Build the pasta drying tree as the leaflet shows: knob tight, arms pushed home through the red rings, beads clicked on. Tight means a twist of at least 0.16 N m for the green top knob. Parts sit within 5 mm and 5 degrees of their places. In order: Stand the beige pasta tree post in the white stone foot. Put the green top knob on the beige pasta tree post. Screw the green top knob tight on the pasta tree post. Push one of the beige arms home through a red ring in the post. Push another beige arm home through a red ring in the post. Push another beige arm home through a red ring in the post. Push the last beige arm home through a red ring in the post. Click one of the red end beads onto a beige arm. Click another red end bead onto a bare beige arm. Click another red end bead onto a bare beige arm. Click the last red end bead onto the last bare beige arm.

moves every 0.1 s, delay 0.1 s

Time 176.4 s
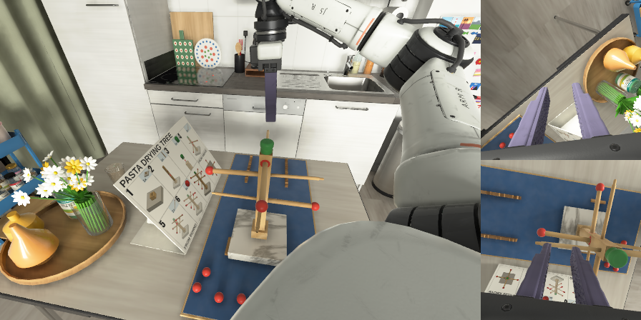C535 R522557381508600497483499401030e571517341 L409574258484589542423462552035e392518158 E450536

R548517518502500503500e529525491 L523518525502505493500
R544519515502500504500e527528490 L513511516501503495500
R532517510502500503500e519524492 L505505508
R518511506501500502500e510516496 L501501502501501499500
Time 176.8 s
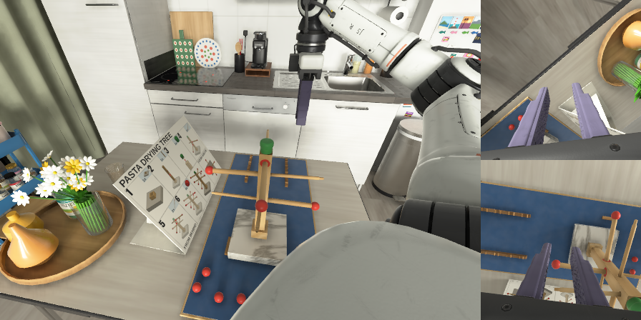C535 R543565388502600499483499402030e584526336 L418581268496590544423469556035e389519170 E450536

R507505503
hold
hold
R500500500
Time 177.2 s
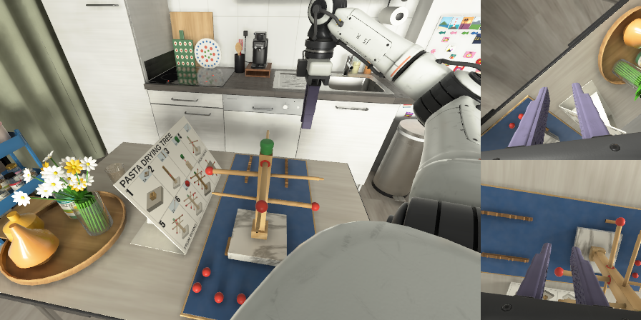C535 R546567389501600499483500401030e587531335 L418581268497590544423469556035e389520170 E450536

hold
hold
R500502500 L500502500
R500509500e501509499 L500508500e500509501
R500517500e501517499 L500517500e500518501
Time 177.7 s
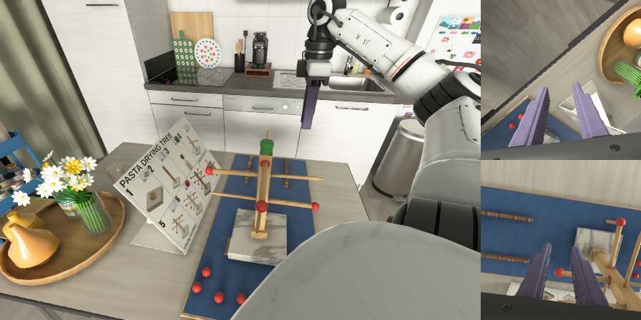C535 R546568389501600500483500401030e587531335 L418582268497589544424469556035e389519170 E450536

R500522501e501523500 L500523500e500522501
R500522501e501522500 L500523500e500521501
R500521500e501520499 L500520500e500519500
R500518500e501519499 L500519500e500519500
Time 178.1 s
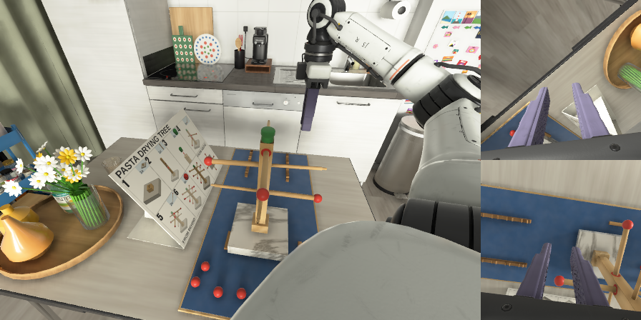C535 R546569389501600500483500401030e587531335 L418583268497590544424469557035e389520170 E450536

R500517500e501518499 L500518500e500518500
R500515500e500516500 L500514500e501516500
R500508500e500511500 L500507500e501511500
Re500503499
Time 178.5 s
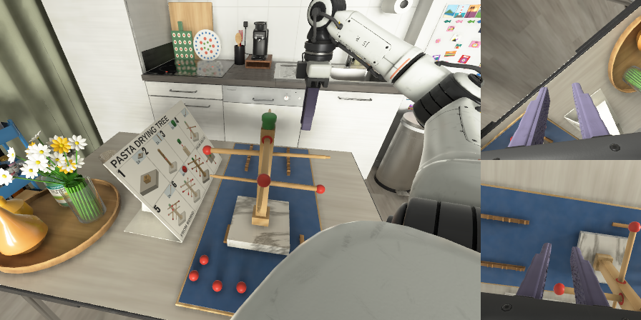C535 R546568389501600500483500401030e587531335 L418582268497590544423469556035e389519170 E450536

hold
hold
hold
L505505505500501499500
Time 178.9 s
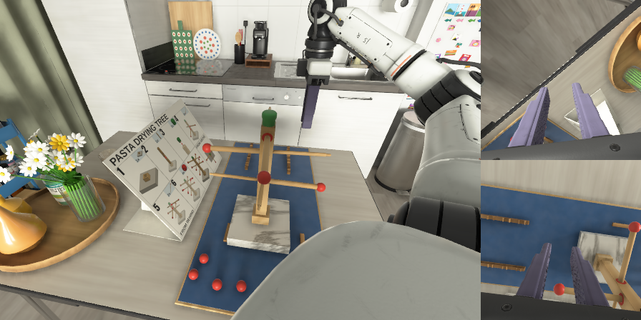C535 R546567389501600500483500401030e587531335 L418581268497590544423469556035e389520170 E450536

L511510512500502497500
L519517522501504494500
L528523530501506491500
L532526535501508490500e497515538
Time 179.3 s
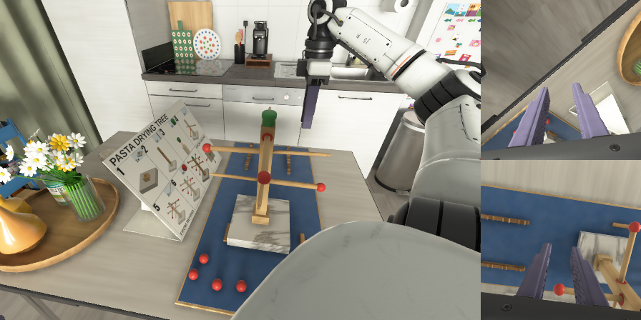C535 R546567389501600500483500401030e587531335 L423585274503589545424473559035e388522176 E450536

L534527538502508490500e499517539
L535528538503508489500e501524538
L535528537502508489500e504526538
L534528537502507489500
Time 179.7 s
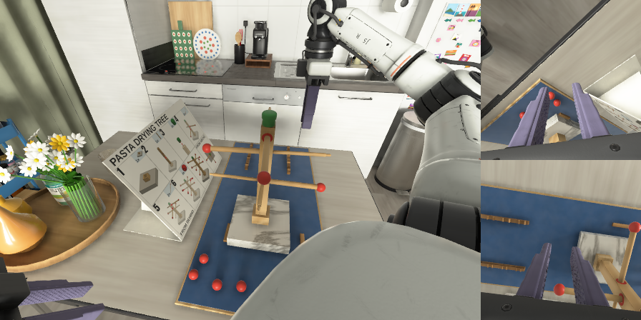C535 R546567389501600500483500401030e587531335 L440599292525586544429485569035e388530194 E450536

L534527538503507489500
L534527538503508489500
L534527537503508489500
L533526536503507490500e521535531
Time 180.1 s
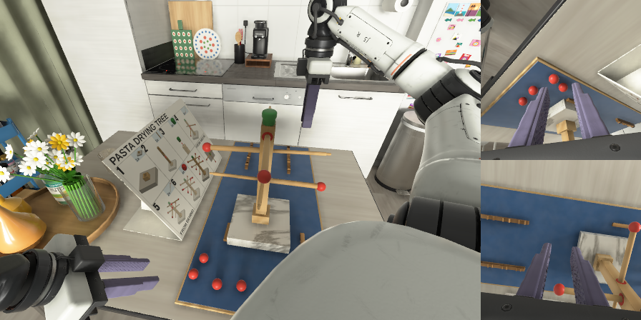C535 R546567389501600500483500401030e587530335 L455611308544579542436495577035e393544211 E450536

L530523533503506491500e523532527
L521517524503504493500e519525520
L513511515502502496500e513516511
L505504507
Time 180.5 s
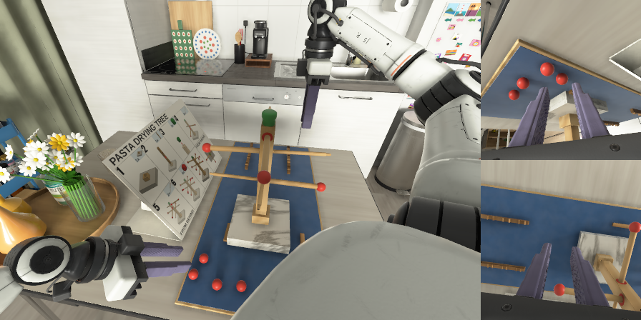C535 R546567389501600500483500401030e587531335 L467620320557572540442500582035e402559223 E450536

L501501502
hold
hold
L502503501500500499500
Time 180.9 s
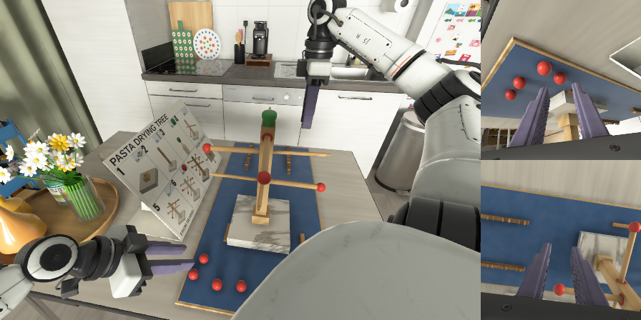C535 R546567389501600500483500401030e587531335 L468621322557571541442500582035e404561224 E450536

L505506504
L510511507
L513514509
L514516510
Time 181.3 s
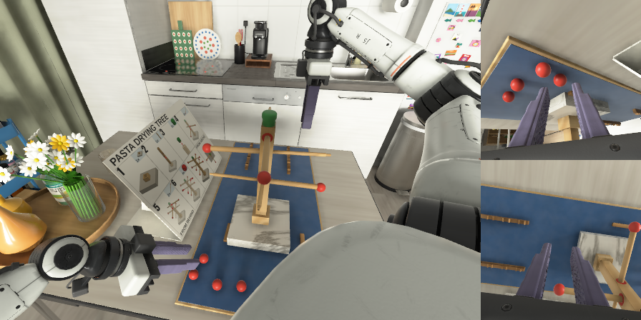C535 R546567389501600500483500401030e587531335 L471625324558571540443500582035e406563226 E450536

L513516509
L511513507
L508510506
L505507504
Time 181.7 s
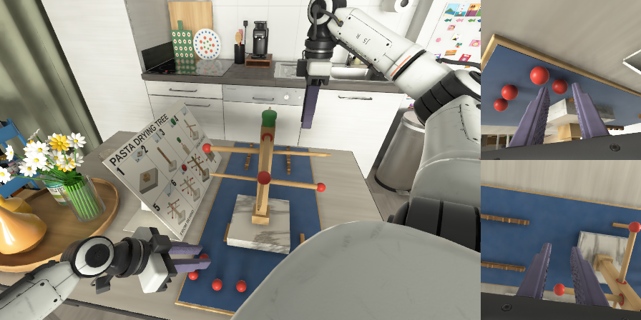C535 R546567389501600500483500401030e587531335 L476631328558571540443500582035e412567231 E450536

L502504502
L501501501
hold
hold
L500500500500500500465
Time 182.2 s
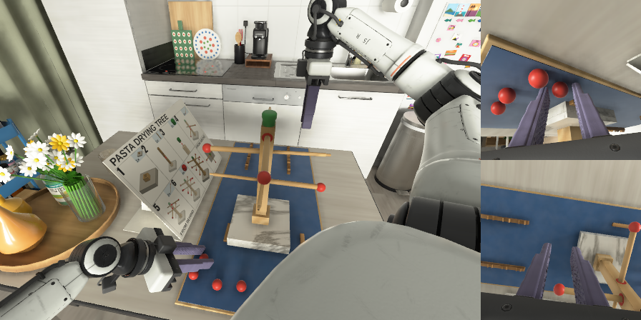C535 R546567389501600500483500401030e587531335 L477633328558571541443500582035e414568232 E450536

hold
hold
hold
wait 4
L500496500
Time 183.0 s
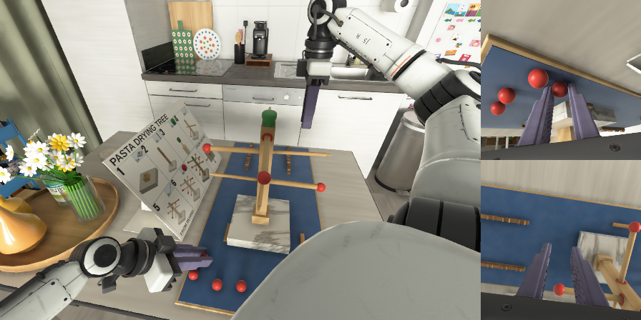C535 R546567389501600500483500401030e587531335 L477633328558571541443500582022e414568232 E450536

L500491500
L500486500502501501500e494490500
L502482500504504502500e494489500
L506482499509509505500e494490499
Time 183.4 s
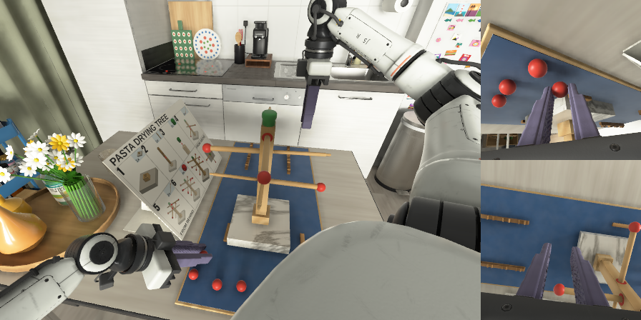C535 R546567389501600500483500401030e587531335 L478628328558570541444498583022e413566232 E450536

L509484498514513509500
L511484496517516511500
L513483494519518512500
L514481491520519513500
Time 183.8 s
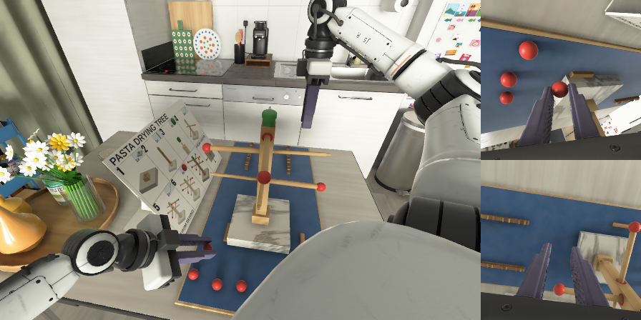C535 R546567389501600499483500401030e587531335 L482620327557569545464472589022e410562231 E450536

L514477489521519514500
L514474487520518514500
L514472486520518513500e490480495
L515469485520519513500
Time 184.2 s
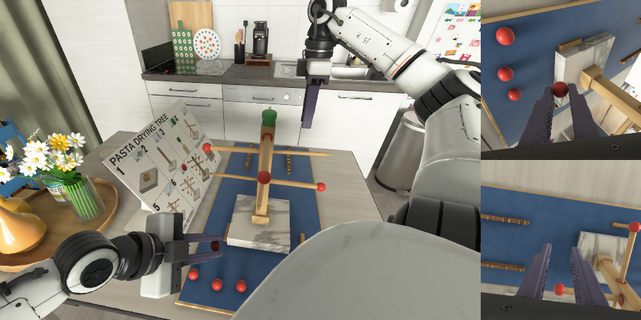C535 R546567389501600499483500401030e587531335 L488609322556566550499440580022e406557229 E450536

L515468485520518514500
L517468485520518514500
L517468486520518514500
L518470488520518514500
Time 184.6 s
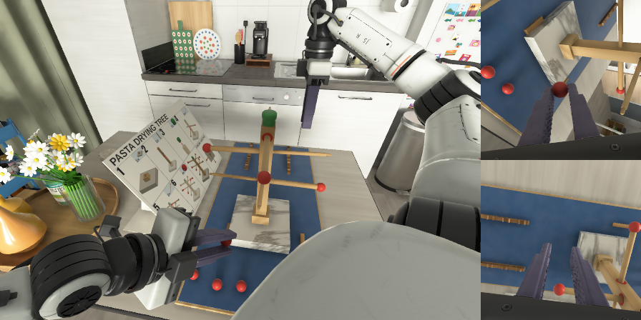C535 R546567389501600500483500401030e587531335 L495595315557562555534422553022e402547227 E450536

L519472490520517514500
L520475493521517513500
L519479497521517513500
L517484503518514512500
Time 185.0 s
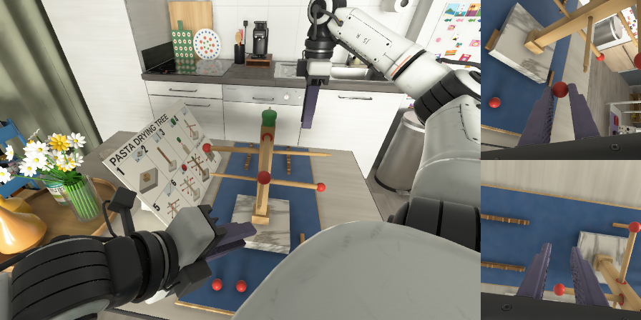C535 R546567389501600500483500401030e587531335 L503583311559556558560421514022e402539228 E450536

L515489507514511509500
L510494509509507505500
L505498508504503502500
hold
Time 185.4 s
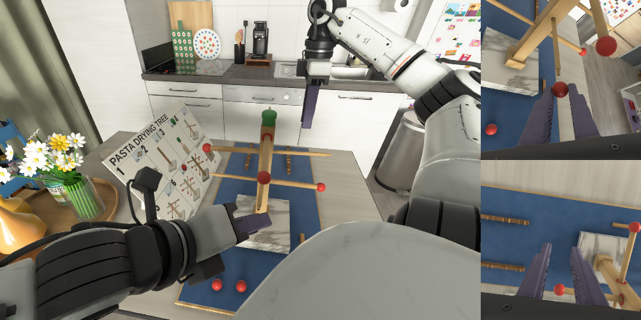C535 R546567389501600500483500401030e587531335 L509579314561552559570429490022e406535232 E450536

L500500502
hold
L500500500
hold
L500499501
L500499503
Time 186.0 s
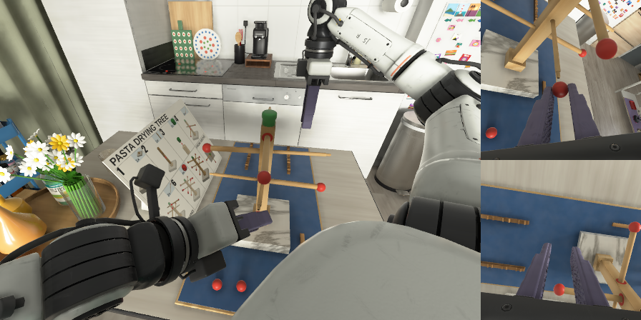C535 R546567389501600500483500401030e587531335 L509579315561552559570429490022e406534232 E450536

L500499505500501501500
L500500505
L500500505
L500500504
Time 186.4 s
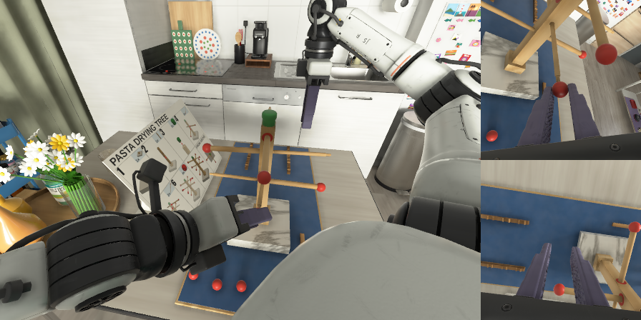C535 R546567389501600500483500401030e587531335 L509579317561553559570430490022e407532233 E450536

L501501504
L501502504
L501503503501500500500
L500504502502500499500
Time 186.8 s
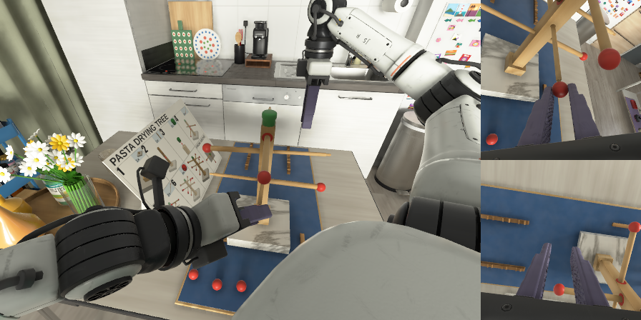C535 R546567389501600500483500401030e587531335 L509579319561553559570430490022e409532234 E450536

L500506502503500499500
L500507502504500499500
L500505503
L501502505501500500500
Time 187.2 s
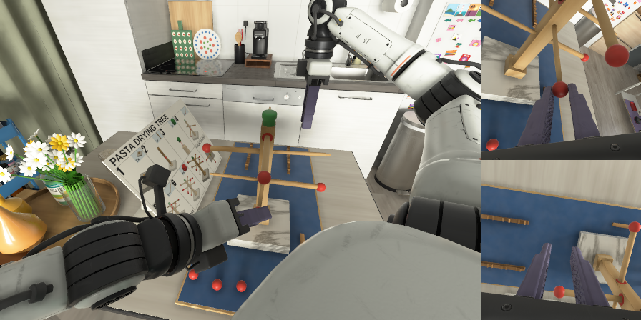C535 R546567389501600500483500401030e587531335 L510581320562549561569429486022e408538234 E450536

L501501506e503497503
L501502506e504496504
Le503498503
hold
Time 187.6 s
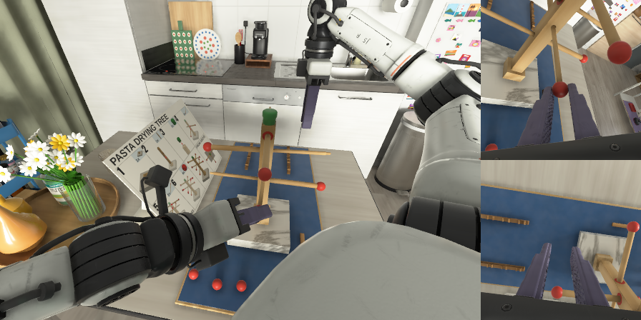C535 R546567389501600500483500401030e587531336 L510581321563548561569429485022e409537235 E450536

hold
hold
L499501503498499501500
L499500502497499502500
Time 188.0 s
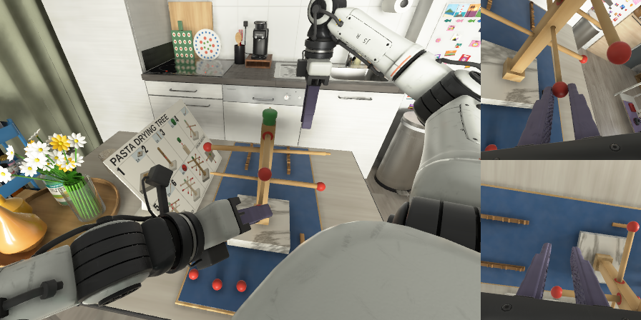C535 R546567389501600500483500401030e587531336 L510581322563548561569429485022e409537235 E450536

L499500500497499502500
L499500498
L499500496
L499500496
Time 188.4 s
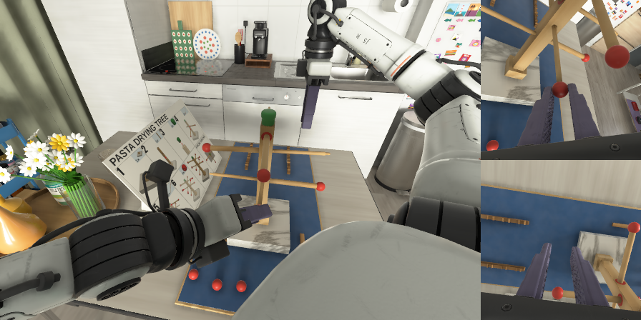C535 R546567389501600500483500401030e587531335 L510581321561551560570430488022e409534236 E450536

hold
L500500499
hold
hold
L500500500500500500514
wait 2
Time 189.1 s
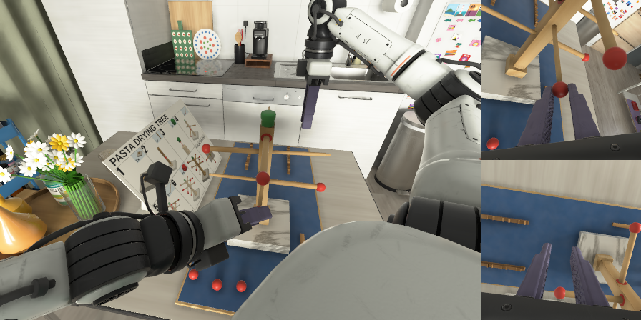C535 R546567389501600500483500401030e587531335 L510581320561551560570430488022e409534235 E450536

hold
hold
hold
hold
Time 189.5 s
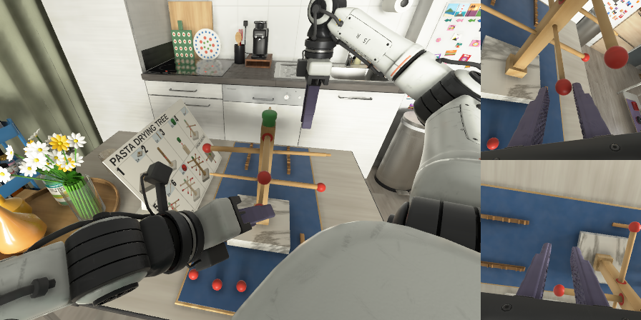C535 R546567389501600500483500401030e587531335 L510581320561551560570430488036e409534235 E450536

hold
R501507498501499502505 L497498497
R501515497501497504500 L495496495
R500515497501496504500 L495496495
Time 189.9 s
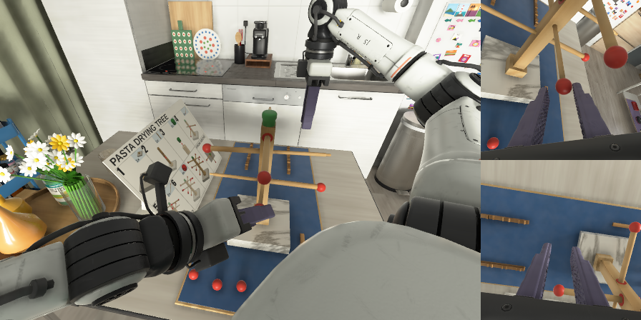C535 R546568389500600500483500401030e588533335 L509581319561551560570430488036e408534234 E450536

R503512496501497503500 L496497496
R504511496500497503500e508515494 L496497496
R503511496500497503500e509509493 L496497496
R503511496500498503500 L496498496
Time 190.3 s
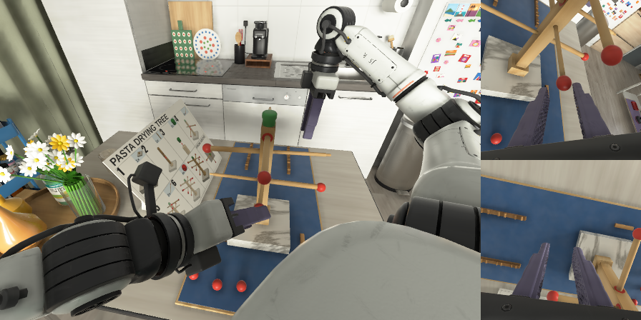C535 R547574387494600501489501401035e591542333 L507579317561551560570430488036e406533232 E450536

R502511497501498503500 L495498496
R502511497501497503500 L495497496499499500500
R502511496500497503500 L496497496
R504520492500494506500e512517485 L488496489499499501500
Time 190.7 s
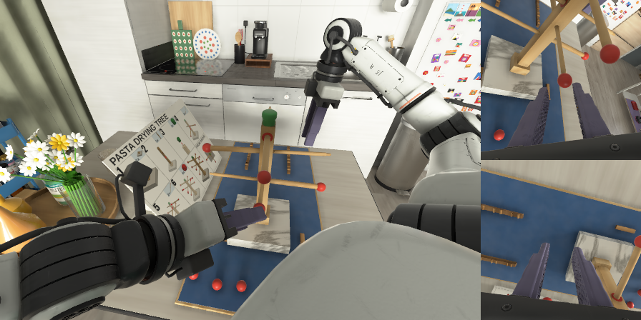C535 R548579386490599502493501400035e594547330 L505578315561552561571430489036e405531230 E450536

R508536483502490510500e524525469 L473495477496497502500
R512545475503487513500e531528455 L462495468494495503500
R514543470503486515500e529525450 L456496463492494504500
R514538465502485515500 L453497461490492505500
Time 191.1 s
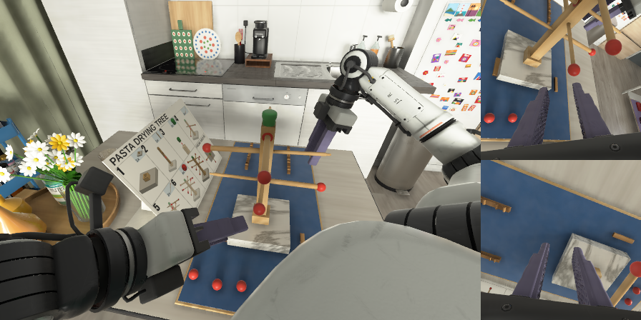C535 R552594379476597502507504400035e603557317 L494575306556556561573432496036e398525219 E450536

R513534459502485514500 L452498460490491505500e487476449
R512529454502485513500e514517447 L452498460489490505500
R511522451501486513500e516499447 L451499460488489505500
R510515451501488511500e515488451 L451499459488489506500
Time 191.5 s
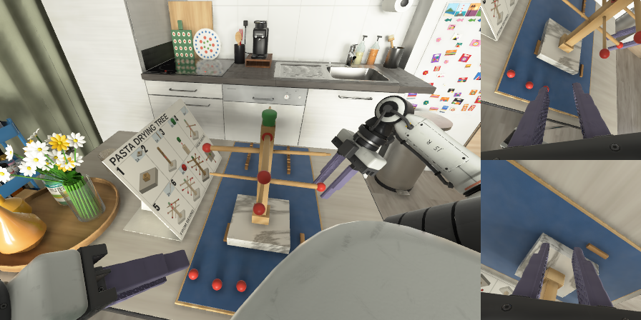C535 R557609361455589498528512405035e611567293 L473574289543568559576438516036e391515196 E450536

R507508455500490509500e511485460 L450499459488489506500
R504503461499492508500e509480467 L450499460488488506500
R502501466499494506500e507478474 L449500461487487506500
R501499468499495505500e508463480 L450500461487486506500
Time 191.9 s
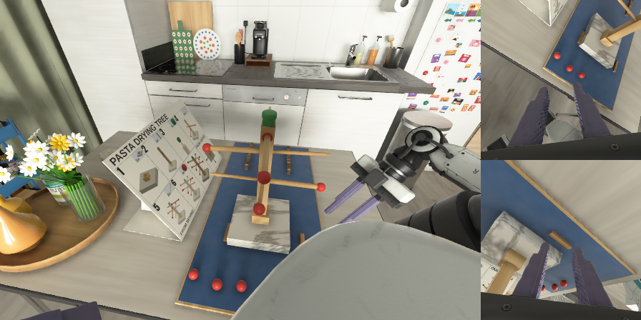C535 R561613341443581491540518410035e616561274 L451573271527581553576449539036e391513173 E450536

R498496468498495505500e509439489 L452499464489487506500
R496495466497496505500 L453499465489488507500
R491494462496496506500e498423502 L452499464489487507500
R484492459495497508500e491420513 L450499463489486507500
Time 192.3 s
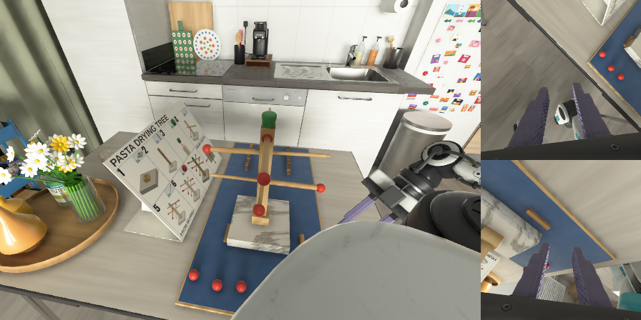C535 R560613326438577485545519413035e619540267 L429574255510590542570463561036e394514157 E450536

R472493458492498508500e489443518 L447498463489486507500
R462496464491499508500e491470524 L447498463489486508500
R454503477489501508500e495490536 L448498464489486508500
R449511490489503508500e499511544 L452498467490488507500
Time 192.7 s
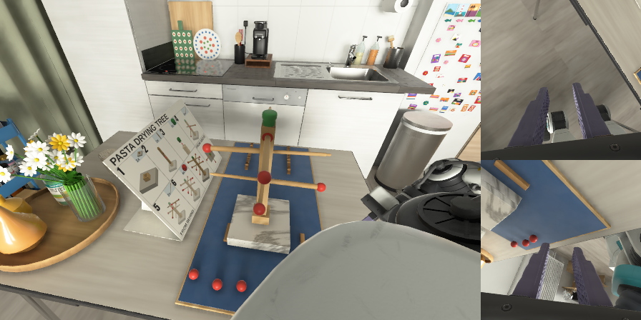C535 R548610309430567475546516412035e616514274 L407572239493596528558481579036e398517147 E450536

R448517501490504508500 L464498476493491506500
R450520510490504507500 L478499485495494504500
R453522516491505505500 L489499493
R459522518494505504500
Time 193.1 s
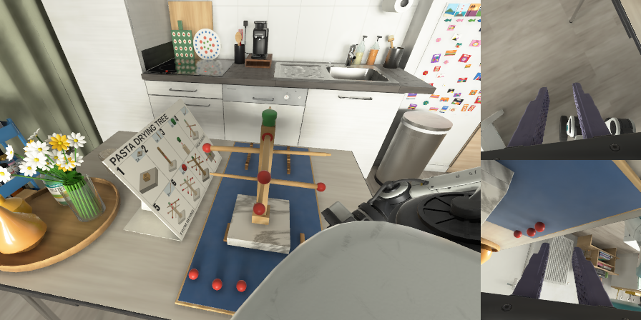C535 R525616308421553469540505408035e615524295 L391571228483597517547493588036e399519143 E450536

R472517514496503503500
R484510509498502502500
R493505505 L500500499500500501500
hold
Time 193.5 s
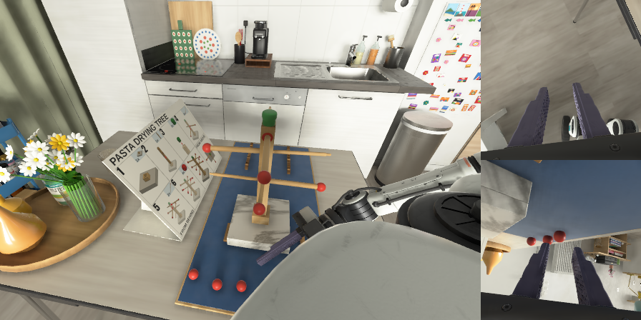C535 R512624314417547469535500406035e610536310 L390571227482597516547494588036e399519143 E450536

L500500500
hold
R499500500
R497501498
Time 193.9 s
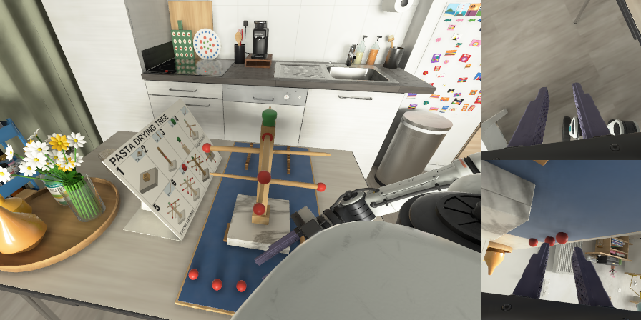C535 R511624315417547470534500406035e610536310 L390571227481597516547495588036e399519143 E450536

R493504497
R487507495
R482509493500500499500
R481510492e486505521
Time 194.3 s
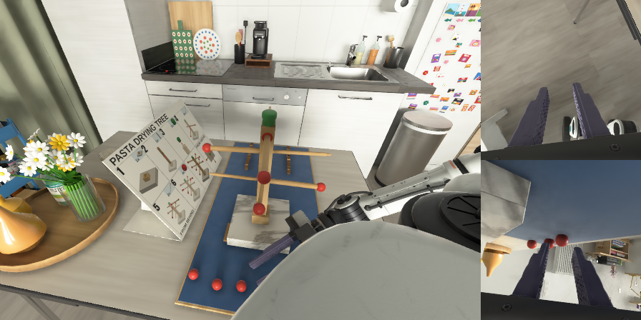C535 R507627313417547470535500406035e608538313 L390571227481597516547495588036e399519143 E450536

R483510494e484504522
R486509495e486505517
R489507496e489504513
R493504497e492502509
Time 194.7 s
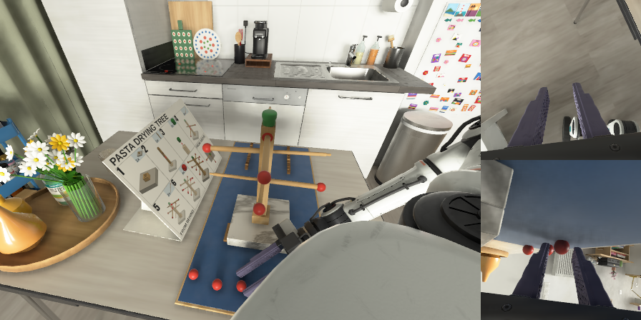C535 R499631310417547470535500406035e602540321 L390571227481597516547495588036e399519143 E450536

R497502499
R499501500
hold
R500500500
R500500500500500500465
hold
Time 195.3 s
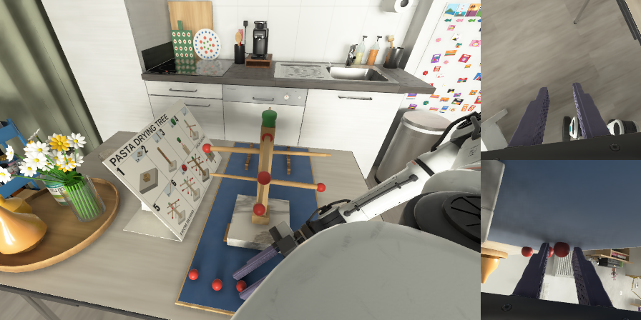C535 R498632309417548470534500406035e600541324 L390571227481597516547495588036e399519143 E450536

hold
hold
hold
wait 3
R500497500
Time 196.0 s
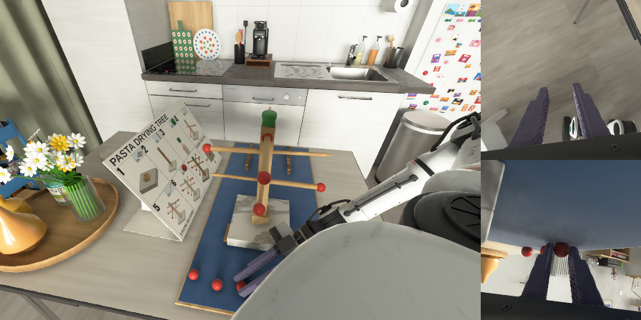C535 R498632309417547470534500406023e600541324 L390571227481597516547495588036e399519143 E450536

R500492500499501500500
R502484499498501500500e507490492 Le500500501
R505476498495502500500e510484487
R512469495489506499500
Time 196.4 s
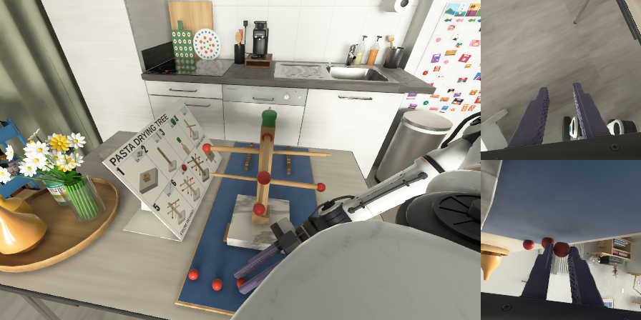C535 R499627309417547470533498406023e602538322 L390571227481597516547495588036e399519143 E450536

R519463494482509498500
R526459495477511497500
R529456498474512497500
R531454503473513497500
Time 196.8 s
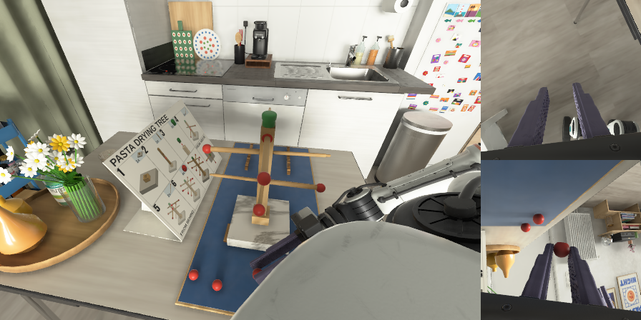C535 R508610307415542470518469407023e609526309 L390572227481597516547495588036e399519143 E450536

R532452508474512497500
R531452513475511497500
R530453517476511497500
R530454521477510497500
